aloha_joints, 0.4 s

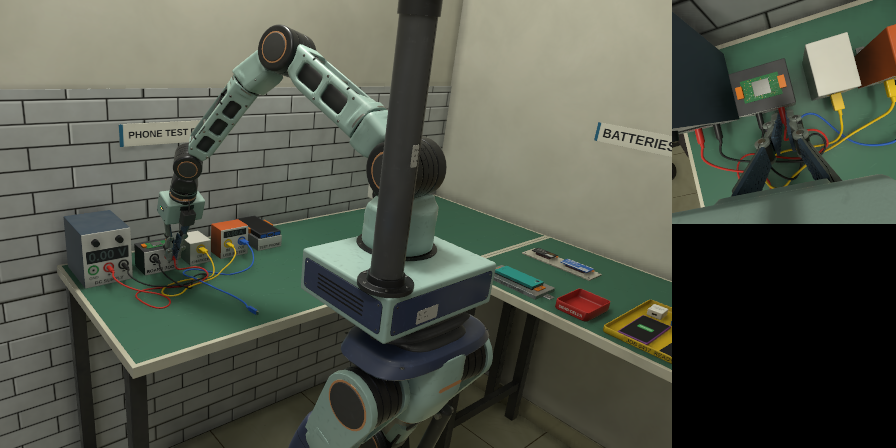R joints -6 57 17 90 -55 23 62, 643 168 64, 35 0 -94, 0 -100 0, 10. Torso joints 398. Base. Camera -621 714 657, 71 -61 -34, -63 -77 8
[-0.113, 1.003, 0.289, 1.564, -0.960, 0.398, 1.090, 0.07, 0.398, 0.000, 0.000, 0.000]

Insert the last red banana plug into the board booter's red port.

[-0.123, 0.996, 0.276, 1.579, -0.965, 0.386, 1.105, 0.00, 0.398, 0.000, 0.000, 0.000]
